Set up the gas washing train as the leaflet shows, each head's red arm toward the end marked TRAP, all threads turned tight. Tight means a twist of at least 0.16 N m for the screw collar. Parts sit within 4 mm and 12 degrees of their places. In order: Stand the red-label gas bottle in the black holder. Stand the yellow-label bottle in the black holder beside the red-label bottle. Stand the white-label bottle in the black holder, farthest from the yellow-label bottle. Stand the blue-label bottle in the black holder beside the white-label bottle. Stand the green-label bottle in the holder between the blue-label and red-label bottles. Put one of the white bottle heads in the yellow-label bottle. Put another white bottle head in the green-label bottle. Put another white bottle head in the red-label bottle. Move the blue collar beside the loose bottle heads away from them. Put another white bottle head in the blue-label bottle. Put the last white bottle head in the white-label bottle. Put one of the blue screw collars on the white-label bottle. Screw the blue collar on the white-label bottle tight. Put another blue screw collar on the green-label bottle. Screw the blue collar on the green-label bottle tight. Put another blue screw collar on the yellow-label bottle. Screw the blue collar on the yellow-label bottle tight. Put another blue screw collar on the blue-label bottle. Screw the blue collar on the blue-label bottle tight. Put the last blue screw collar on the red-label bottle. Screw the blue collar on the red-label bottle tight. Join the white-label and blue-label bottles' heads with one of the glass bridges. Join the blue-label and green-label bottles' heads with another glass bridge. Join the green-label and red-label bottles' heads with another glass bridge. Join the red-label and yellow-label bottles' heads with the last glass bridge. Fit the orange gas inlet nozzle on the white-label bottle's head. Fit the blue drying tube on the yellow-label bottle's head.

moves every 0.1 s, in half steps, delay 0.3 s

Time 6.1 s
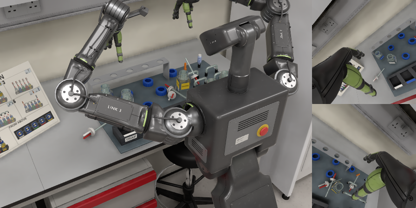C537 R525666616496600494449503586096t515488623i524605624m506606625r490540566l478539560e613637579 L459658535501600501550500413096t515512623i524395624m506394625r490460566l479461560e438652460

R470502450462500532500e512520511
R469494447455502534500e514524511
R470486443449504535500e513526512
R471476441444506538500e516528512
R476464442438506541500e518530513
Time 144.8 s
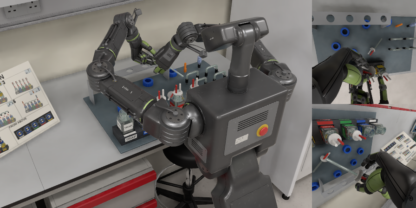C537 R505694576479559578441557442052t515513625i524580625m506581626r490541565l478539559e589670588 L496692584583554483542421455016t515470625i524441626m506438626r490459561l479459555e452665507

R625492514454540525500 L495436467544532515500
R621494512454542521500 L489462456553540519500
R618494511455544517500e649524465 L487482450556546521500
R620492511455546513500e650512448 L485490450554552522500
R621492512456548511500 L487494450549554522500
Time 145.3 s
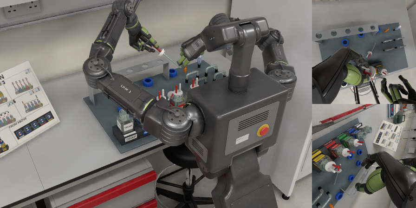C537 R535691575485580558416520449052t515513625i524580625m506581626r490540566l478539559e617677590 L495675579574565484539439431016t515470625i524441626m506438626r490459561l479459555e450659502

R621494514457552509500 L491496452547556523500e472526450
R622494515458552506500 L491494452542560523500e477524457
R621494514459552499500 L489496451538562523500e484520467
R610494514464548497500 L488498453534564526500e488520473
R590496509469540495500 L488496453532564527500
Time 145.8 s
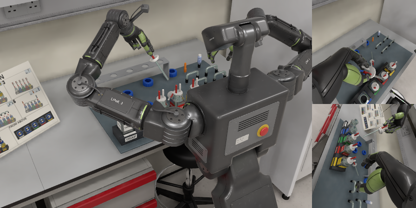C537 R568690578493596526401496489052t515513625i524580625m506581626r490540566l478539559e657680574 L490674566550586490503487401016t515470625i524441626m506438626r490459561l479459555e440665487

R563496506480528496500 L486496452527566527500
R527498503490512498500 L486498452523568528500
L488504453518568528500
R499498497501500498500 L490512454513566530500
L492530464507552523500
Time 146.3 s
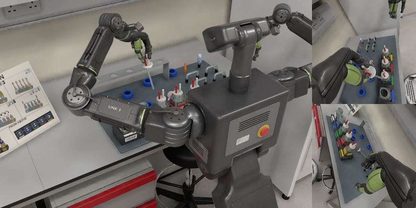C537 R592689580499600500403499525052t515513625i524580625m506581626r490540566l478539559e677676551 L486674554521598496445509417016t515470625i524441626m506438626r490459561l479459555e437670480

L497554477503530512500
L499554488500512504500
L498526495499504502500
L499504497
hold
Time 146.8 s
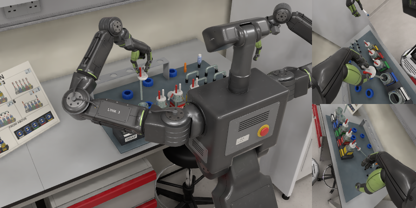C537 R592689580500600500403500525052t515513625i524580625m506581626r490540566l478539559e677676550 L483683546501600500414501450016t515470625i524441626m506438626r490459561l479459555e436675480

hold
hold
R499498497
R497498497 L497498497
hold
hold
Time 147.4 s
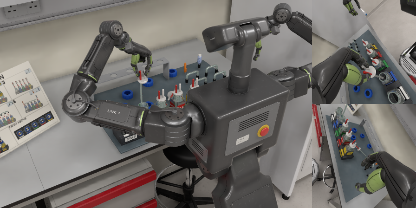C537 R592689580500600500403500525052t515513625i524580625m506581626r490540566l478539559e677676550 L483685546500600500413500450016t515470625i524441626m506438626r490459561l479459555e436676479

hold
L503528493504494500500e493508475
L504560491509490500500
L500580489
L497590492503498499500
L495584496
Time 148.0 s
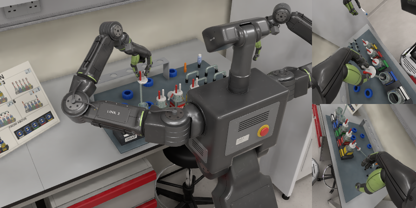C537 R592689580500600500403500525052t515513625i524580625m506581626r490540566l478539559e677677551 L483687545500600501414501449016t515470625i524441626m506438626r490459561l479459555e435677477

L497568497
L498538495
hold
hold
hold
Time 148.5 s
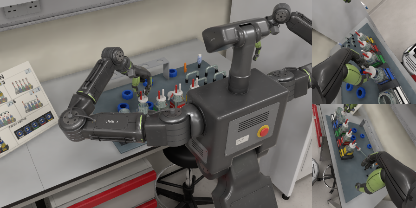C537 R592689580500600500403500525052t515513625i524580625m506581626r490540566l478539559e677677551 L483710545500600503416502446016t515470625i524441626m506438626r490459561l479459555e434687468

L500504500
L500512500
L501516498
L499516497
R500498496
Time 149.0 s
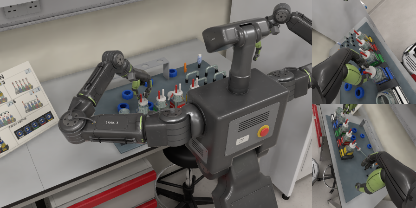C537 R592689580500600500403500525052t515513625i524580625m506581626r490540566l478539559e677677551 L483712544500600503416502446015t515470625i524441626m506438626r490459561l479459555e434688467

hold
hold
hold
R473518506497500501500 Lt500495498i500501499m500502498
R445538515495500502500 Lt500500499i500495500m500497499r500500502l500500502
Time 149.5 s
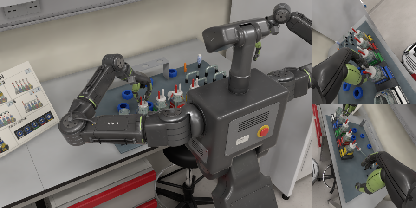C537 R592689580500600500403500525052t515513625i524580625m506581626r490540566l478539559e677677551 L482715545500600503416502446015t515470625i524441626m506438626r490459561l479459555e434689467

R422554522495498502500 Lt500506500i501489500m500492499l500501504
R409562528495498502500 L501494498t500509500i500488500m500491500
R405566528494500504500 L501464498i500489500m500492500r500500502l500501503
R405568528494500504500 L497434492500496500500t500504500i499494500e497468501
R407566527494500504500 L481426463500480500500i499498500m500499500r500500502
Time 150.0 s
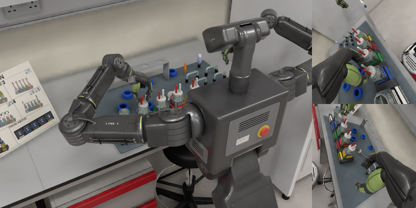C537 R579699584499600496403500524052t515513625i524580625m506581626r490540566l478539559e671680560 L482715545500600503416502446024t515473624i525434625m506433625r490459563l479460558e434689467

R407566527496500505500 L461434430498464499500i500501500r500500502
R406568524496500505500 L446448404498454499500
R404566525494498504500 L440458393496448498500i500501500
R405566528494498504500 L439466392496446498500
R405568532495500502500 L441468397496446498500
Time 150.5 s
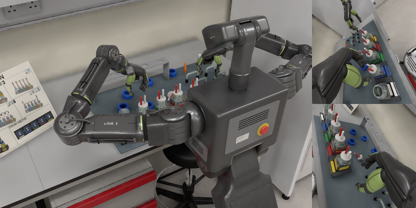C537 R553718592496599489403499524052t515513625i524580625m506581626r490540566l478539559e652690577 L477699535500600503427502431037t515479624i524427625m506427625r490459565l478461560e433682458

R407568533496500505500e411536522 L449470412496454500500
R409568532496500505500 L461476430497464501500
R422558529497500503500 L480486461497480501500
R438544521497500503500
R466526513
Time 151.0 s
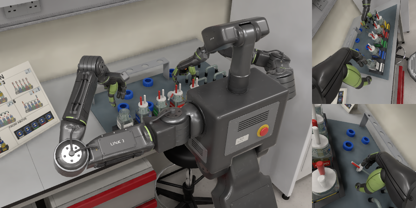C537 R526737599494598482403498523052t515513625i524580625m506581626r490540566l478539559e628702585 L461691508500600501467501406036t515479624i524428625m506427625r490459566l478461560e441677422

L504498502500500500500
hold
R504496500
hold
hold
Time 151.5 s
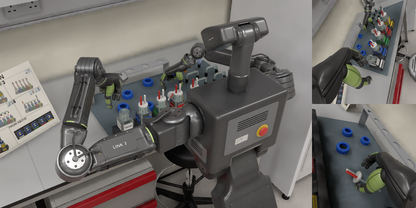C537 R515745603493598479403498523052t515513625i524580625m506581626r490540566l478539559e614707586 L459690505500600500473500404036t515479624i524428625m506427625r490459566l478461560e444677417

hold
R504496502
R505496502 L504498502
hold
L504498500
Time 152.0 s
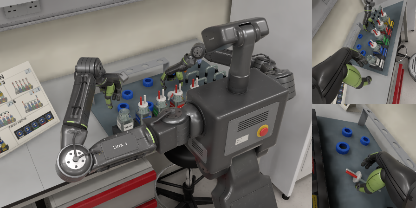C537 R515745603493598480403497523052t515513625i524580625m506581626r490540566l478539559e614707586 L459690505500600500473500404036t515479624i524428625m506427625r490459566l478461560e444677417

hold
hold
R501512494
R500526491
R499534488
R500530491
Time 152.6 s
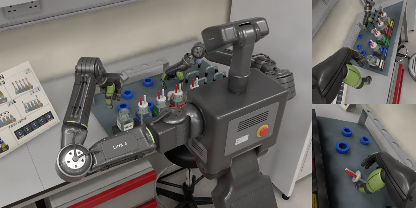C537 R515745603492598480403497523052t515513625i524580625m506581626r490540566l478539559e614707586 L460690505500600500472500404036t515479624i524428625m506427625r490459566l478461560e444677417

R502518495
hold
hold
R503498499
hold
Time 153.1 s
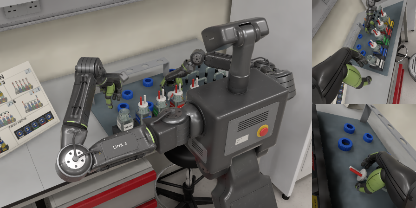C537 R514752601492598480403497523052t515513625i524580625m506581626r490540566l478539559e614710585 L460690505500600500472500404036t515479624i524428625m506427625r490459566l478461560e444677417

hold
hold
R503498497
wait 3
Rt500505500i500495500m500495500 Lt500507500i500493500m500493500
hold
Rt500505500i500495500m500495500
Rt500504500i500495500m500495500
Rt500504500i500495500m500495500
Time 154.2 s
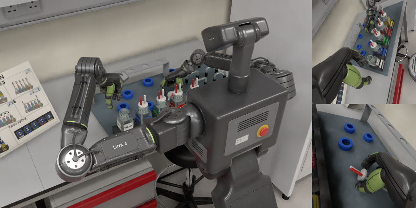C537 R514753601493598480403497523051t515514625i524579625m506580626r490540566l478539559e615710585 L460690505500600500472500404039t515480624i524426626m506426625r490459566l478461560e444677417

Rt500504500i500495500m500494500
Rt500505500i500495500m500494500
Rt500502500i500495500m500494500
Rt499500500i500495500m500500499
Ri500495500
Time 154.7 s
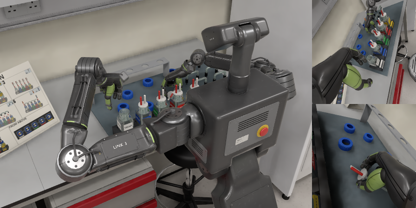C537 R514753601493598480403497523035t515521625i524571625m506571626r490540566l478539559e615710585 L460690505500600500472500404050t515486624i524421625m506421625r490459566l478461560e444677417

Ri500495500
Ri500494500
Ri500494500
Ri500494499
Rt501506499i499498499
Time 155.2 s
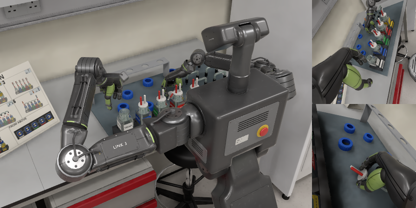C537 R514753601493598480403497523032t515520625i524564626m506570625r490540566l478539559e615710585 L460690505500600500472500404050t515486624i524421625m506421625r490459566l478461560e444677417

Rt501511498i499498499m500497500r500500499l501500499
Rt502513498i499497499m500496499r500500497l501500497
Rt501510498i499495499
R503480499i499494498m500495498r500500497l501500497 L512496516499492497500
R503446499m500494498r500500497l501500498 L528492545497482492500
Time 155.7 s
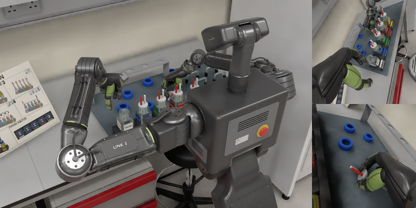C537 R514753601492598480403497523028t515522625i524560626m506570625r490540566l479539559e615710585 L460690505500600500472500404050t515486624i524421625m506421625r490459566l478461560e444677417

R502410501i499497499l500500498 L544490574495472487500
R502386501r500500497l500500498e494446519 L556488595492462483500e451498629
R507378499498510504500e503444517 L562486606490458483500e463488648
R515382496495526511500i500498499r500501497l500501498e525456509 L564484607488456482500
R524402491490544517500e546472501 L567486606487456481500
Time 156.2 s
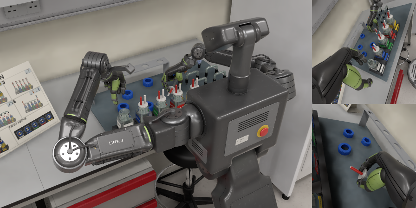C537 R515742601492598480403497523026t515524624i523558625m506570625r490540561l479539555e614706586 L465689514506600498485499401050t515486624i524421625m506421625r490459566l478461560e438678429

R529426489485558524500 L567486606486456483500
R532448488479566528500t499508498r500501499l500501499 L564488607485456485500
R532458488476568529500 L564488607483458484500
R530466487471566526500 L562488606480460485500
R528470486464562526500r500501499l500501499 L560488607479460484500
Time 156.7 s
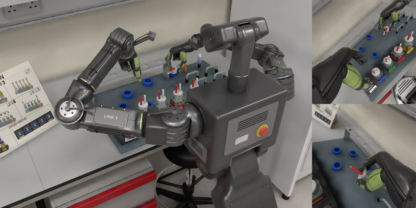C537 R518714600475594479415489552026t515524624i524558625m506571625r490541558l479540552e623696588 L482685544526596492523486404050t515486624i524421625m506421625r490459566l478461560e434672470

R527470488461558529500 L560488607478460486500
R527470488457556529500 L560488606476460485500
R525474487456548526500 L557490598478464486500e597464591
R520478489462538522500 L551490588479468488500e600456571
R516482489466530518500 L544490579481472489500e606462562
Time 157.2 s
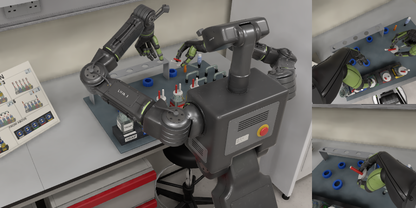C537 R524704598439577481464495593025t514524624i524558625m506571625r490542556l478542551e634699584 L499682574544589487553463424050t515486624i524421625m506421625r490459566l478461560e451664505

R509486491478518510500 L542504558484478491500
R502494495492506503500 L541520536489484495500
L526518516495490498500e539502520
R497498497500500500500 L508506501e514496504
hold
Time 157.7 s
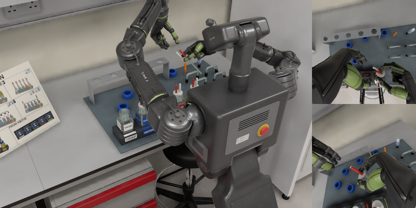C537 R529699596420557483495523597025t514524624i524558625m506571625r490542556l478542551e637700583 L514681597557580483566443451050t515486624i524421625m506421625r490459566l478461560e478655525

hold
hold
Rt501508499i500499500m500493497r499501499 L501498498
R499498497
hold
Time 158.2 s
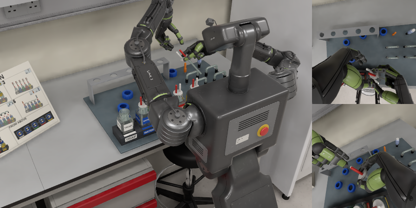C537 R529698596420557483496524597025t514524624i524558625m506571625r490542556l478542551e637700583 L518683599559579484567441455050t515486624i524421625m506421625r490459566l478461560e482655527

hold
R498498495 L498518490490488489500t500496500i500504500m500504500e497506501
L502536486480476480500t500487500i500512500m500512500e493510501
L511540485485482485500i500512500m500512500e491510500
L524532486494494493500t500489500i500513500m500513500
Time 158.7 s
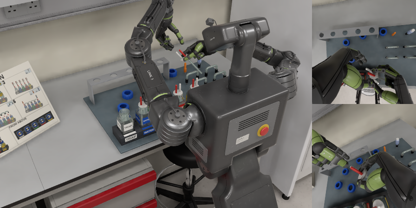C537 R529699596420557483496524597026t515524624i524558625m506570625r490543556l478542551e637700583 L518683600559579484567441455050t515486624i524421625m506421625r490459566l478461560e483655527

L518518488498498499500t500490500i500511500m500511500
Lt500491500i500506500m500506500
Lt500500499i500502499m500501499
Rt499506499i500501500m500495499r500500501 Lt500498498i499502498m500502498r500500498l501500498
Rl501499501 Li499502499r500500497
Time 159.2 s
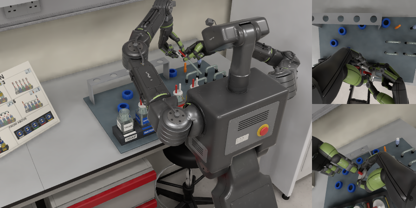C537 R529699596420557482496524597026t515524624i524558625m506570625r490543556l478542551e637700583 L522692597569571484565430470019t515471625i524437626m506437626r490459566l478461560e480657526

Rr500500502l501499502 Lt500495499i499504499m500504499l501500497
Lr500500497
hold
Ll500499498
hold
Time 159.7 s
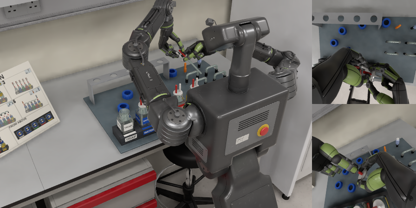C537 R529699596420557482496524597026t515524624i524559625m506571625r490543557l478541552e637700583 L522692597568571484565430470018t515471624i524439625m506438625r490459563l479461558e480657526

L498496495
L496496494
hold
hold
Rt500507499i500499500m500494498
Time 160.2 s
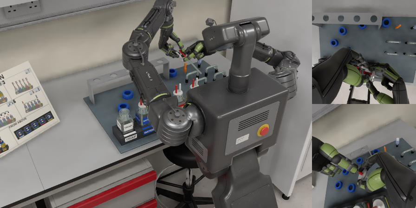C537 R529699596420557482496524597026t514524624i524559625m506571625r490543558l478541553e637700583 L522692597568571484565430470017t515471624i524439625m506439625r490459561l479460555e480657526

Rt500508499m500493498
Rt500505499m500496499
Rt500501500i499500500m500499500
R499496497t500498500i500502500m500502500
Rt500496500i500504500m500504500
Rt500494500i500510500m500507500r500500501l500500501
Rt500489500i500523500m500511500r500498503l500499503
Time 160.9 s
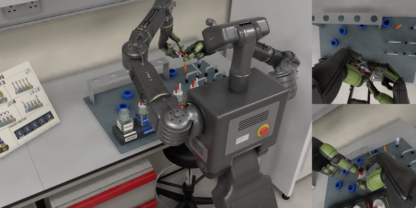C537 R529699596420557482495524597027t514523625i524558625m506571625r490543558l478541553e637700583 L521692597568571484565430470017t515471624i524439625m506439625r490459561l479460555e480657526

Rt501493500i501524500m500505500r500499503l500499504
Ri500518499l500500503
Rt501500500i500502500r500500502l500500502 L500498496
Ri499496501r500500502l500500502
R508492497i500495501r500500502
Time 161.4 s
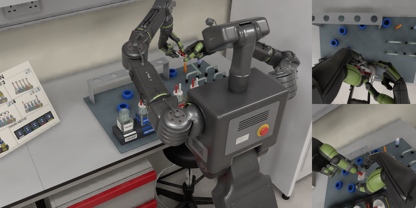C537 R529698596420557483496524597053t514513625i524580625m506581626r490541561l478540555e637700583 L521691597568571484565430470017t515471624i524439625m506439625r490459561l479460555e480657526

R534476502i500497500r500500502
R560462503509494495500r500500502 L500486496
R576466492529480484500l501499501 L501456494
R580478478544468476500r500499501 L497424492504502500500
R581486470549460469500r500499501 L485402480514512504500
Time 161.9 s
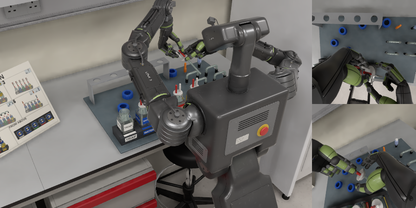C537 R532696596420557482496524597053t515513625i524581626m506580626r490541563l478540558e640699582 L521692597568571484565430470017t515471624i524439625m506439625r490459561l479460555e480657526

R577488469549454467500 L470408465524524506500e470454465
R572488471545452467500 L455440449534536508500e425472443
R569492472539452467500 L444474438540546509500e397498431
R572492471535448465500 L440490432543552510500
R577490470533442464500 L439494429543558512500
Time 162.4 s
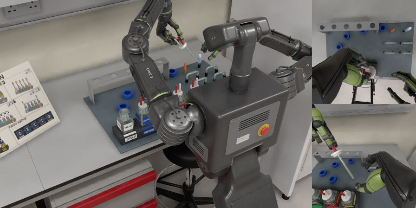C537 R555692592440579487467491594052t515513625i524580625m506580626r490540565l479539559e662688569 L519673594565574485564436457017t515471624i524439625m506439625r490459561l479460555e478648522

R581490470530438461500 L440496428542562514500
R581492470524438460500 L442496428540564513500
R576494472518440460500 L440498428536564514500
R568494475514446464500 L438498429532566516500
R542496484508466477500 L438498429529568517500e460540428
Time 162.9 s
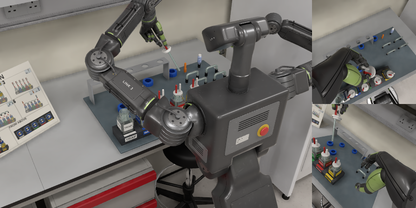C537 R577690585474596495422483560052t515513625i524580625m506580626r490540565l479539559e676676551 L502670576548587489535469412017t515471624i524439625m506439625r490459561l479460555e451653500

R516498494502486490500 L438498427528568517500e469532432
L438496427525570518500e477534444
L438496427522572520500e484532458
L438498429517572521500e490522469
L439502429513572521500e493514475
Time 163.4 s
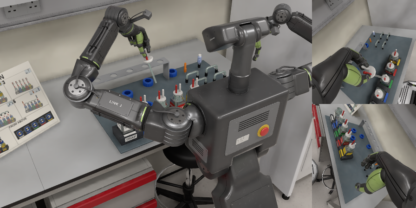C537 R592689580499600501403499525052t515513625i524580625m506580626r490540565l479539559e678674549 L485670557528596494477500403017t515471624i524439625m506439625r490459561l479460555e437665479

L446520434509566519500
L455542443505558518500
L472564464503536512500
L489572484500514504500
L500548496
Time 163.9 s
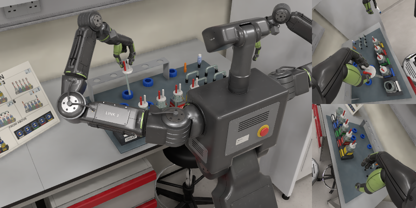C537 R592690580500600500403500524052t515513625i524580625m506580626r490540565l479539559e677675550 L468672538506600499422504437017t515471624i524439625m506439625r490459561l479460555e434671469

L501516498
hold
R502498496
hold
L501498498
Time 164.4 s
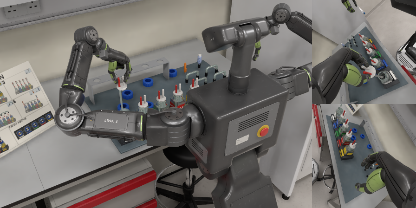C537 R591690580500600500403500524052t515513625i524580625m506580626r490540565l479539559e677675550 L464685534500600500413500451017t515471624i524439625m506439625r490459561l479460555e433678464

hold
L502498501
hold
hold
hold
L506528496503494503500
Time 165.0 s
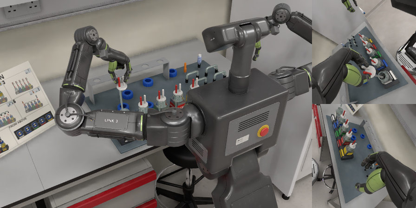C537 R592689580500600500403500524052t515513625i524580625m506580626r490540565l479539559e677675550 L464685534500600500413500451017t515471624i524439625m506439625r490459561l479460555e433678464

L511560496506488507500
L507582494505490504500e499524453
L500590496e501524459
Re501502503 L496584494
L496568494
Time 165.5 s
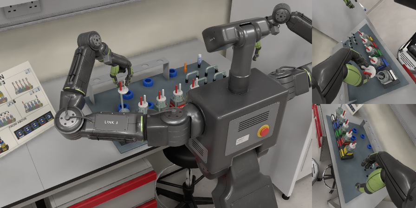C537 R592690580500600500403500524052t515513625i524580625m506580626r490540565l479539559e677675550 L465692534498600501415499447017t515471624i524439625m506439625r490459561l479460555e433680461

L497538497
L501510498
hold
hold
L501504498500502500500
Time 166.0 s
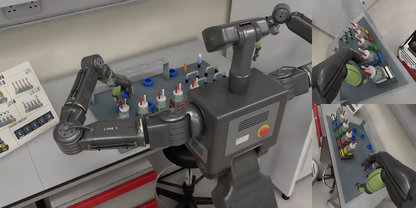C537 R591690580500600500403500524052t515513625i524580625m506580626r490540565l479539559e677675550 L464712534497600502416499445017t515471624i524439625m506439625r490459561l479460555e433686453

L499512497498504499500
L499516497
L501514498
L501508498
hold
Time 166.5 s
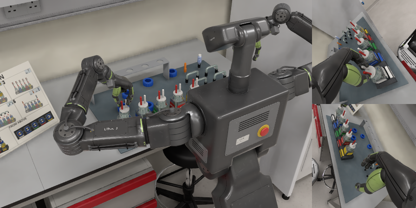C537 R592690580500600500403500524052t515513625i524580625m506580626r490540565l479539559e677675550 L464713534497600502416499446017t515471624i524439625m506439625r490459561l479460555e433686453

hold
Lt500498500i500500501m500499500
Lt500510501i501487502m501486501r500500502l500500502
Lt500524501i500478502m500475501
Lt500528500i499474500m500471500
Li499478498m500480499r500500502l500500502
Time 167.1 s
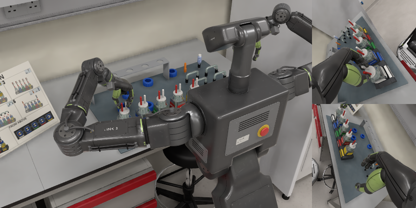C537 R592690580500600500403500524052t515513625i524580625m506580626r490540565l479539559e677675550 L464715534498600501415499447017t515472624i524439625m506439625r490459561l479460555e433687453

hold
Lr500500502
Lr500500502l500501501
hold
hold
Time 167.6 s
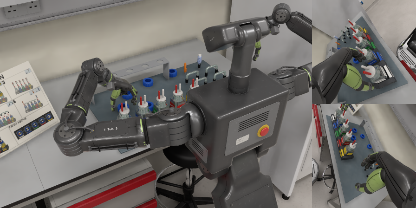C537 R592690580500600500403500524052t515513625i524580625m506580626r490540565l479539559e677675550 L464715534498600501415499447078t515500625i523407626m506407626r491460564l479460558e433687453

L501478498
L501446498
L499452517500492500500
L494494548500476500500
L489538574500464500500e501510538
L486568586500460500500e503514543
